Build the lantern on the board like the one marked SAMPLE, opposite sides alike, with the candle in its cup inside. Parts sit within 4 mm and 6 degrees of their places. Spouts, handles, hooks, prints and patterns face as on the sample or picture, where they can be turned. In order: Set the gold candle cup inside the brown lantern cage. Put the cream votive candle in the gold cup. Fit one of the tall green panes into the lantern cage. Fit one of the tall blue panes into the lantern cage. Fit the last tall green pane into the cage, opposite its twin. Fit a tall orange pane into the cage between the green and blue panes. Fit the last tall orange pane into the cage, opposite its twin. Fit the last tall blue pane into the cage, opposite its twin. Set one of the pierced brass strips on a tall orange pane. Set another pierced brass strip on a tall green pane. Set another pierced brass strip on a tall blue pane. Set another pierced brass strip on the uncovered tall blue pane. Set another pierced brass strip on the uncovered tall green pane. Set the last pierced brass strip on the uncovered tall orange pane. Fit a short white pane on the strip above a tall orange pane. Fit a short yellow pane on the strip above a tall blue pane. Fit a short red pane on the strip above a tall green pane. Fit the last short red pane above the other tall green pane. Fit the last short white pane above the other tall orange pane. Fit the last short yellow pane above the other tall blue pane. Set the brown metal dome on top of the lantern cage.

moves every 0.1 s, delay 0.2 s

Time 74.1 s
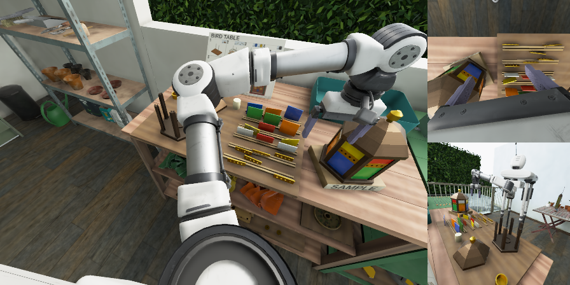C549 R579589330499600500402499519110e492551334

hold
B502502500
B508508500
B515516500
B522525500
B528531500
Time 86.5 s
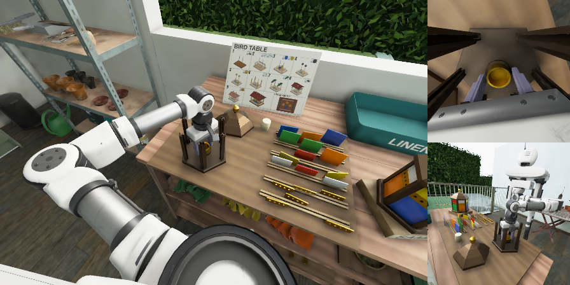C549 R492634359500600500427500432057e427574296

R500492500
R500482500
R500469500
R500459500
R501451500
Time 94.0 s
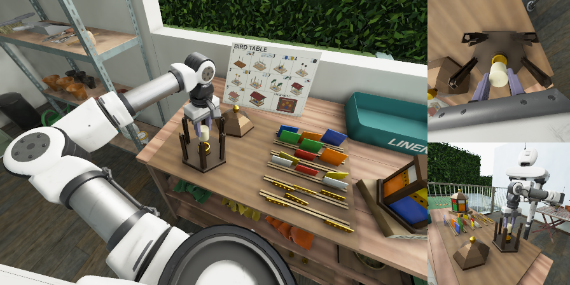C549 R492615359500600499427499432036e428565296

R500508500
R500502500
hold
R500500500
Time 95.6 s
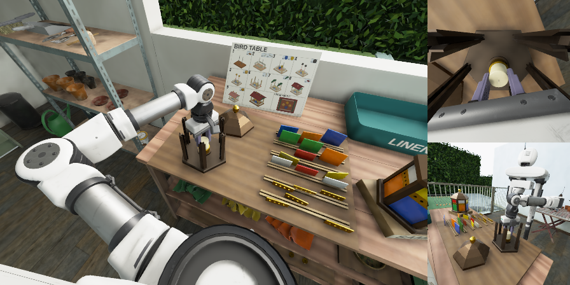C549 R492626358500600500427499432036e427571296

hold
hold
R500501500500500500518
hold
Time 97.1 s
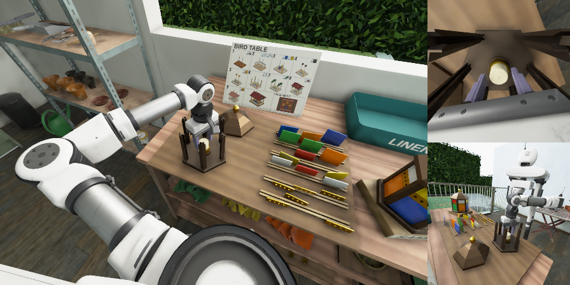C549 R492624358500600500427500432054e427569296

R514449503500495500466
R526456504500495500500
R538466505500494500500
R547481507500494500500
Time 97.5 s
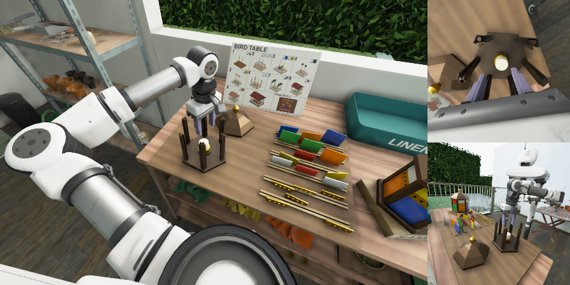C549 R495604359500600500432500427054e430560298

R552494507500495500500
R554501508500495499500
R555503508500494499500
R555503508500494500500
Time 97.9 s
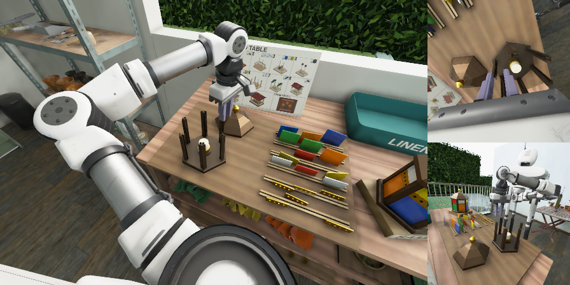C549 R517595362499600500439499421020e446552313

R555504507500495500500
R554506508500495499500
R554508508500494499500
R554509508501494500500
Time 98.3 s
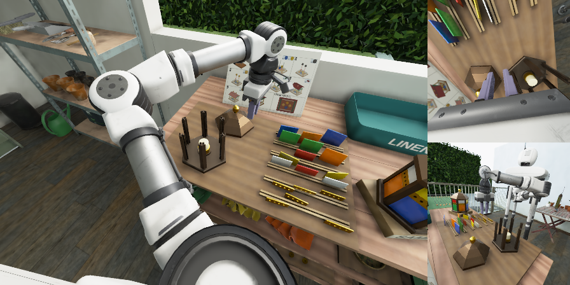C549 R540597365499600499445499416020e463550325

R553512507501495500500
R551516507501495500500
R549522507500495500500
R543530507500495499500
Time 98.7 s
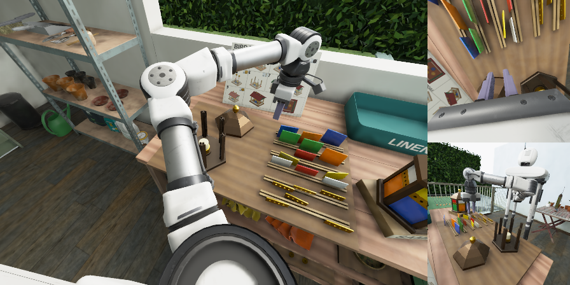C549 R563601368499600499453499412020e484552333

R534536505501495499500
R519533503501496500500
R507525501
R500514501500499499500
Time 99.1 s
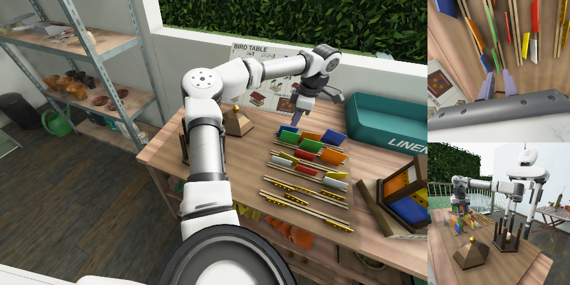C549 R579612370500600499459499409020e495557336

R500506500
R500501500
hold
hold
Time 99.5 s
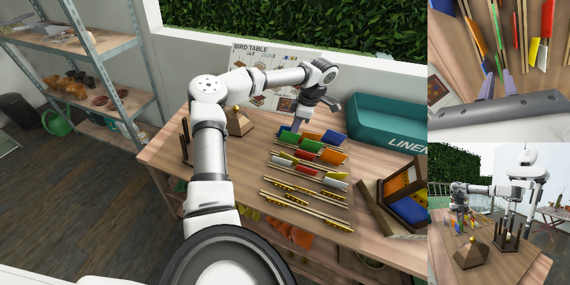C549 R581620370500600499461499408020e497560337

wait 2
R499508500
R498516499
R498518499
R499514500
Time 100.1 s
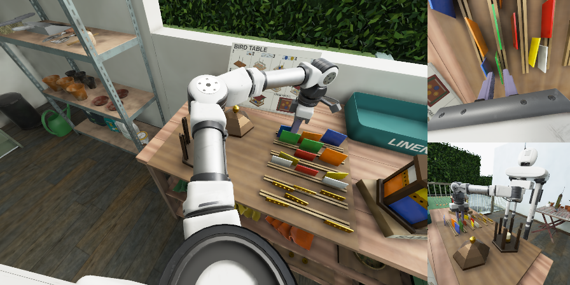C549 R581622370500600499461499408020e496562337

R499508501
hold
R500500500
R500500500500500500480
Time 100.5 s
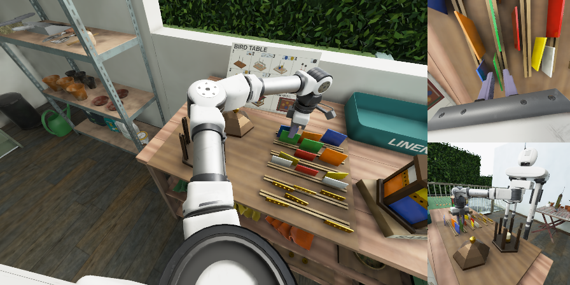C549 R580627370500600499461499408020e496564337

hold
R500500500
hold
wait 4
R500499500
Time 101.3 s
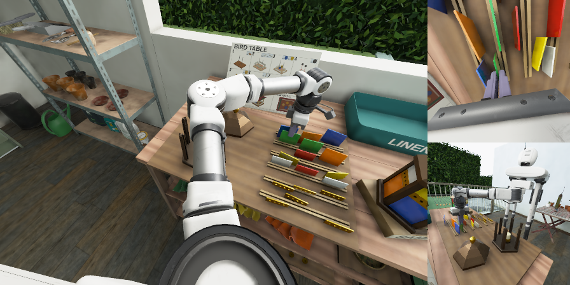C549 R580627370500600499461499408002e496564337

R500492500
R500484500
R498472500500501500500
R495462500
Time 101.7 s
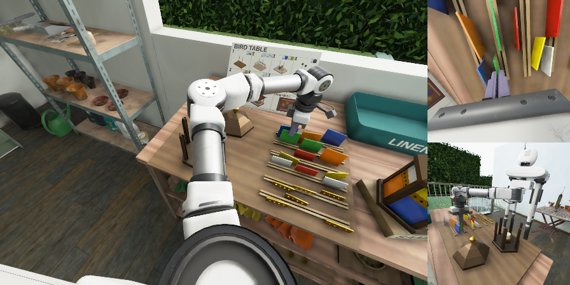C549 R580623370500600499461499408002e496562337

R489455500500501500500
R482454501500502500500
R474457501500502500500
R467462501500502501500
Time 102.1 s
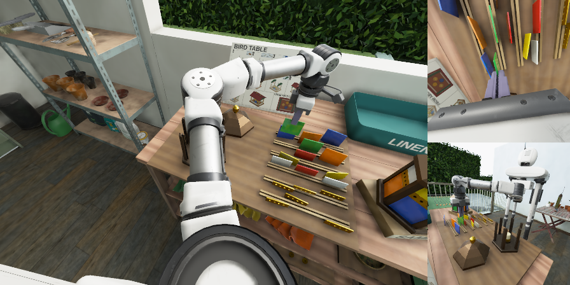C549 R575606370500600499459500409002e492554335

R461468502
R458473502499502500500
R454479502
R452483502500502500500
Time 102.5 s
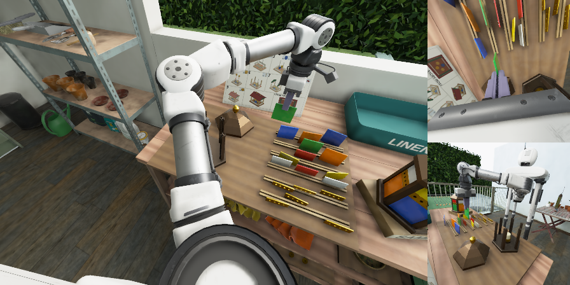C549 R560591371500600499456499410002e480547330

R451487502
R450490502500502501500
R449493502
R449495502500502500500
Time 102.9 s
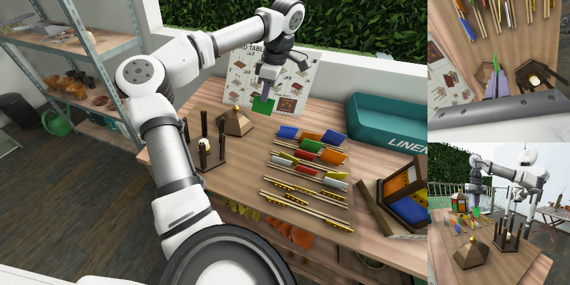C549 R539585372500600500454500411002e465545323

R449496502
R449498502499501501500
R450501502499502501500
R453503502
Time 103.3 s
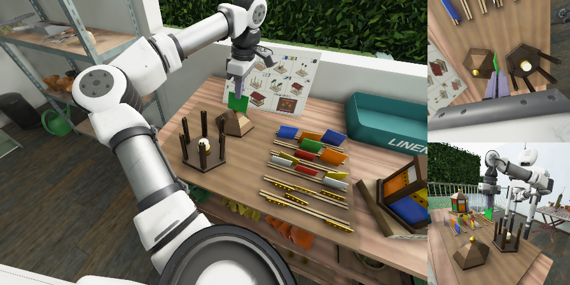C549 R517583373500600500452500412002e451546315

R465505502500501500500
R480507501
R492506501
R496503500
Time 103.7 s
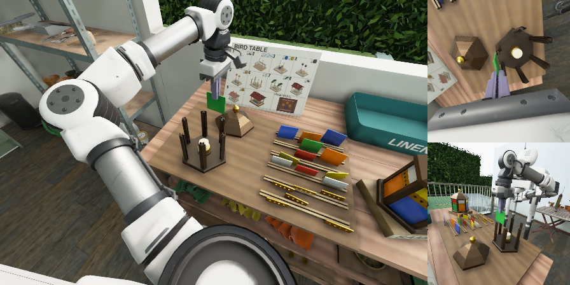C549 R502585374500600499450499413002e443549309

hold
hold
hold
hold
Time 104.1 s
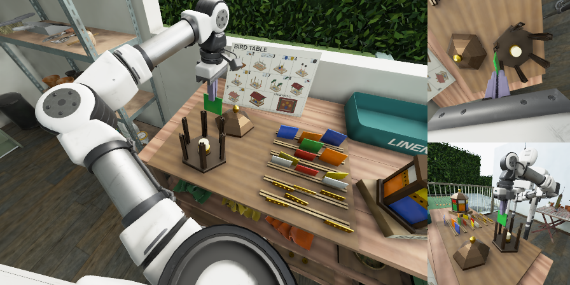C549 R501586374500600499450499413002e442549309

hold
R500504500
R500508500
R500511500
R500512500
R500518500
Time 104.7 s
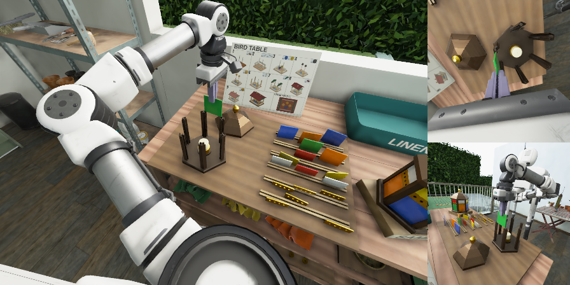C549 R501588374500600499450499413002e442550309

R500524500
R500531500
R500535500
R499537500
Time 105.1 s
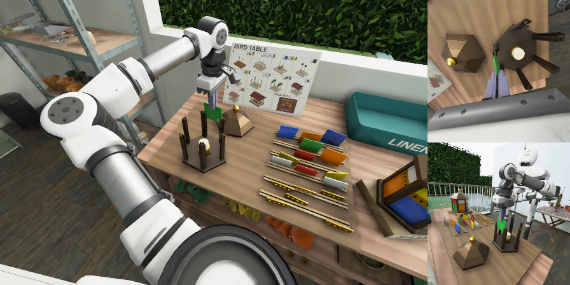C549 R501599374500600499450499413002e440556309

R499537500500501500500
R500537500
R500535500
R500526500
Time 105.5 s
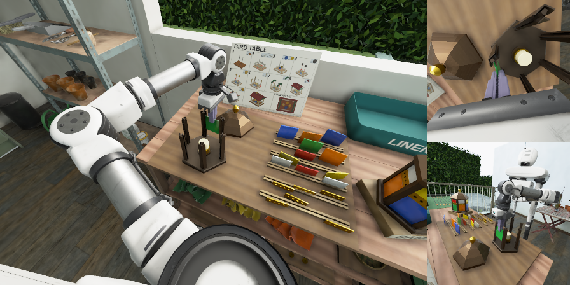C549 R500613374500600499450499414002e439562309

R500516499500500500518
R500507499
R500502500
hold
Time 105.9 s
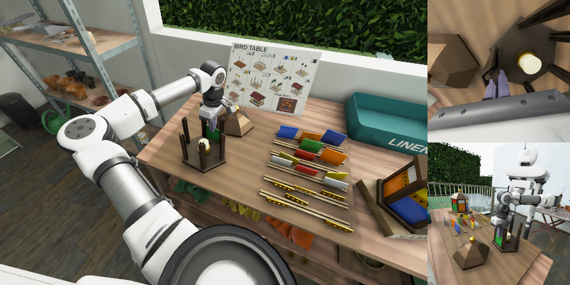C549 R501623374500600499450499413003e438567310

hold
hold
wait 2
R500491500
R500481500
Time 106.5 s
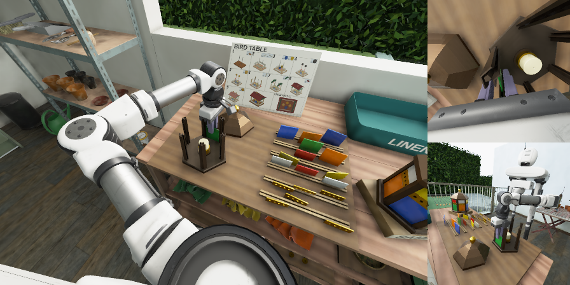C549 R501623374500600499450499413020e438567310

R500468500
R502457500
R507450501500498500500
R516452501500497500500
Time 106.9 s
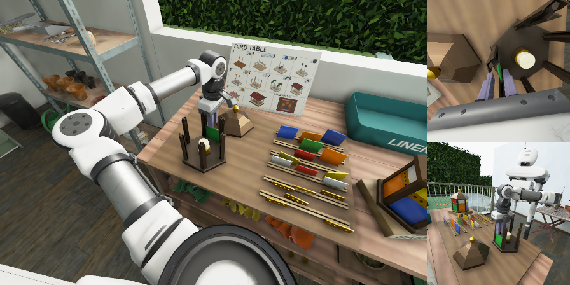C549 R501613374500600499450499414020e438563309

R532467502500496500500
R547484503500496500500
R554495504500496500500
R555500504500496500500
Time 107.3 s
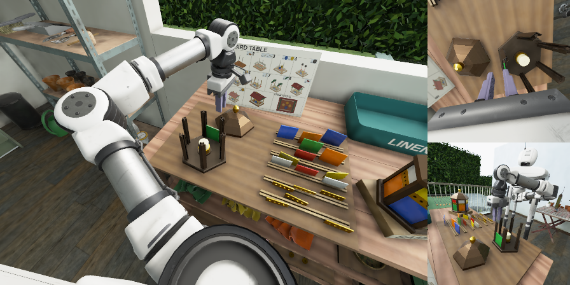C549 R513596375500600499454499411020e448553315

R555502504500496500500
R556504504500496500500
R556506504501496500500
R555507504501496499500
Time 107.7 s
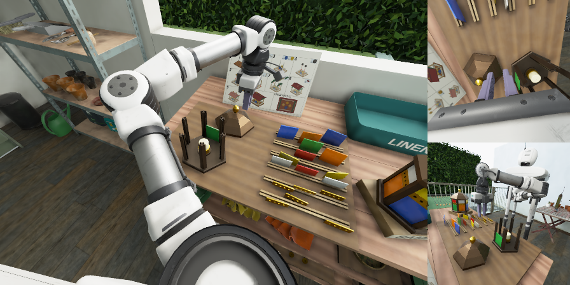C549 R534596376499600499459499409020e460551323

R554509503500496499500
R553512503500496500500
R552517504501496500500
R550522504501496500500
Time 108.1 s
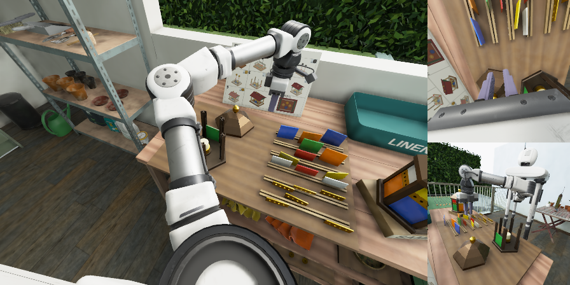C549 R561600377499600499466498406020e483552333

R542530503500497500500
R533537502501497500500
R519534501501497499500
R507525501
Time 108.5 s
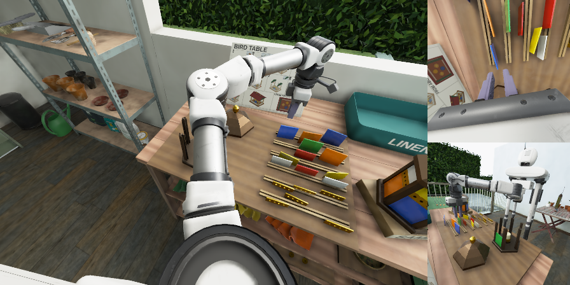C549 R579613378499600499471499404020e500559337

R501513501
R500505500500500500500
R500502500
hold
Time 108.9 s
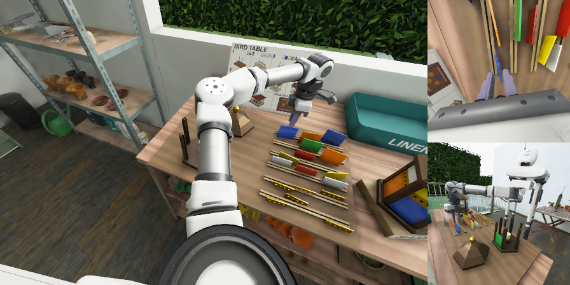C549 R581619379500600499472499404020e501562337

hold
hold
hold
R500507500
R500515500
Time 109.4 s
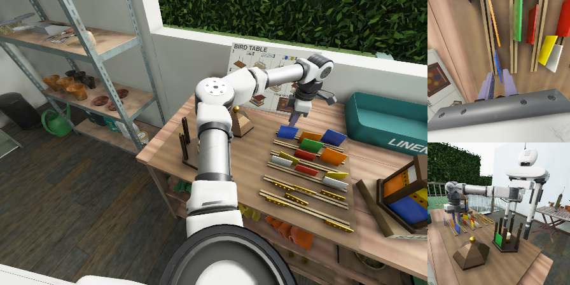C549 R581620379500600499472499404020e501562337

R500518500
R500514500
R500508499
hold
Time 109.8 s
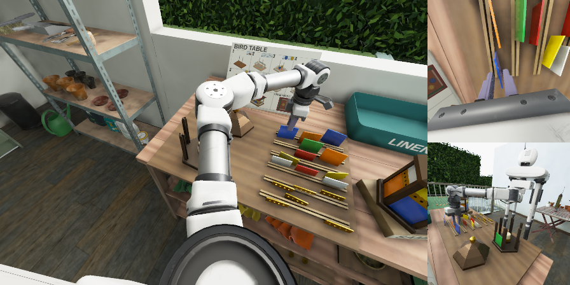C549 R581626379500600499472499404020e501565338

hold
R500500500500500500480
hold
hold
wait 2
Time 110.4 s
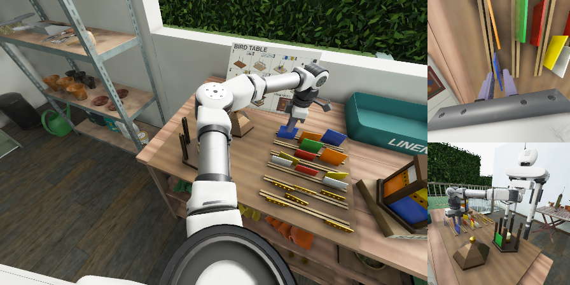C549 R581627379500600499472499404012e500566338

hold
R500499500
R500492500
R500483500500502500500
R497470500500506500500
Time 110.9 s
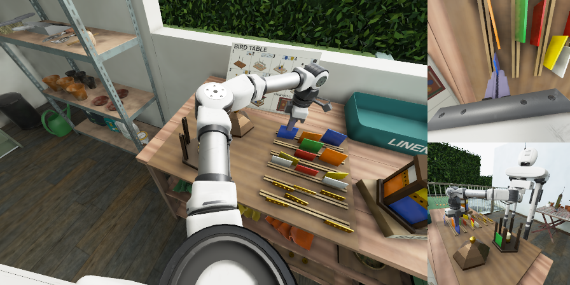C549 R581626379500600499472499404002e500565338

R493460499500511500500
R486453497500514500500
R478453495500515500500
R469458494499515500500
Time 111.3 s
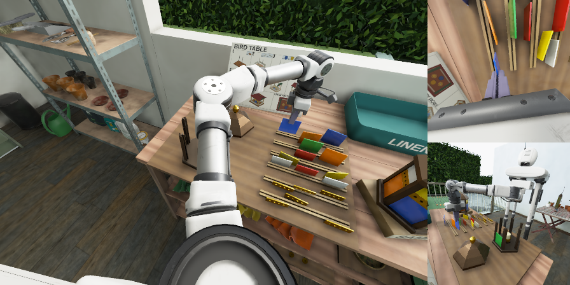C549 R579612378500600500461500408002e498558336

R463464493499515500500
R458470492500515500500
R455475490500515501500
R452480490499515501500
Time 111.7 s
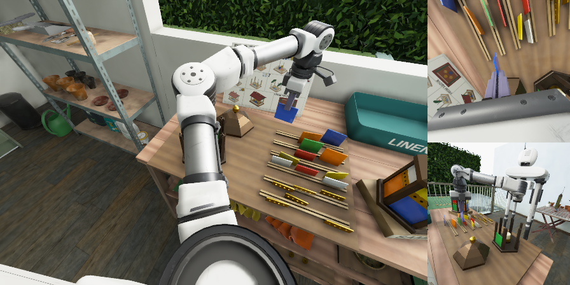C549 R565595376500600500442500419002e484550332

R450484490499515500500
R449488490499515500500
R448491490499515500500
R448493490500515500500
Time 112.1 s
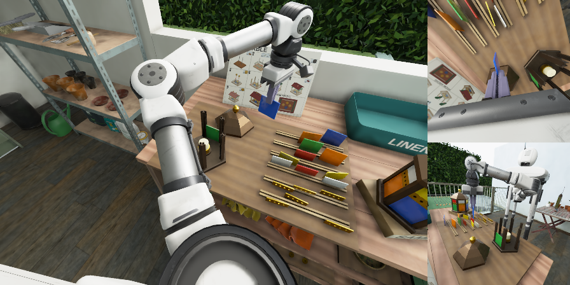C549 R544587372500600500425500434002e466548325

R448495490500515501500
R448496490499515501500
R448497490499515500500e465495468
R447499490500515500500e466494465
